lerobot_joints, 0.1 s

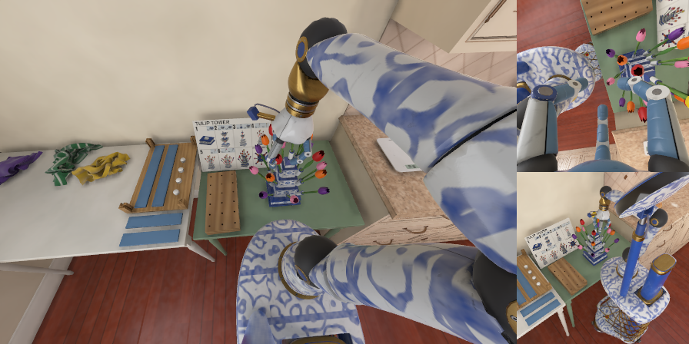R joints -31 -21 -16 114 2 85 61, 300 64 507, -1 14 -99, 70 -71 -10, 50, tips 0 -33 146, 28 16 147, -29 17 146. Torso joints 593. Base. Camera 11 146 866, 57 -4 -82, -7 -100 0
{"j1.pos": -30.6, "j2.pos": -21.2, "j3.pos": -16.4, "j4.pos": 113.8, "j5.pos": 1.8, "j6.pos": 85.0, "j7.pos": 60.7, "grip.pos": 36, "thumb_x.pos": 0.0, "thumb_y.pos": -33.1, "thumb_z.pos": 146.3, "index_x.pos": 28.5, "index_y.pos": 16.5, "index_z.pos": 146.6, "middle_x.pos": -29.3, "middle_y.pos": 16.7, "middle_z.pos": 146.3, "t1.pos": 592.6, "forward.pos": 0.0, "left.pos": 0.0, "turn_left.pos": 0.0}

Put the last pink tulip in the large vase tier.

{"done": true}
